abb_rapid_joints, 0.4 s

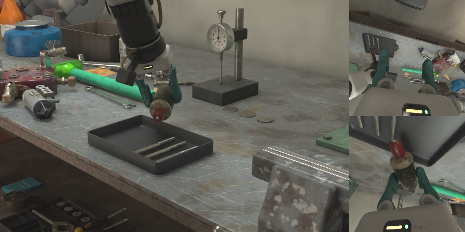R joints 1 64 19 77 -46 26 6, 603 -79 70, 34 0 -94, -58 78 -21, 36. L joints -22 14 3 112 -1 55 25, 402 23 278, 0 0 -100, 0 100 0, 72. Torso joints 742. Camera -29 -799 373, 64 69 -33, 73 -68 -2
T_ROB_R: MoveAbsJ [0.9,63.9,18.9,77.3,-45.9,26.1,5.6], vmax, fine, tool0;
T_ROB_R: g_MoveTo 36.3;
T_ROB_L: MoveAbsJ [-21.6,13.9,3.2,111.6,-1.0,54.6,25.3], vmax, fine, tool0;
T_ROB_L: g_MoveTo 72.0;
Set_torso [741.6];

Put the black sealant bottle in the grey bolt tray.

T_ROB_R: MoveAbsJ [-0.9,60.4,16.3,82.4,-39.4,26.7,20.0], vmax, fine, tool0;
T_ROB_R: g_MoveTo 26.7;
